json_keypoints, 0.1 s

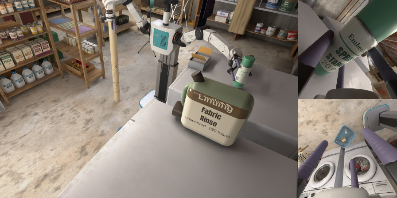R 603 -255 1415, 0 0 -100, -87 -50 0, 100. L 689 934 1491, 90 44 0, 22 -45 87, 93. Camera 1839 1032 2111, -63 -42 -65, -59 81 5
{"right": {"points": [602.7, -254.6, 1535.1, 654.6, -224.6, 1415.0, 550.4, -284.7, 1415.2]}, "left": {"points": [580.8, 881.6, 1491.2, 701.0, 908.9, 1540.0, 676.4, 959.3, 1442.4]}}

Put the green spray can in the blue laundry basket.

{"right": {"points": [600.8, -257.9, 1535.3, 652.8, -227.7, 1415.3, 548.6, -287.8, 1415.3]}, "left": {"points": [573.7, 855.0, 1525.0, 694.2, 878.3, 1569.4, 674.2, 925.4, 1480.2]}}
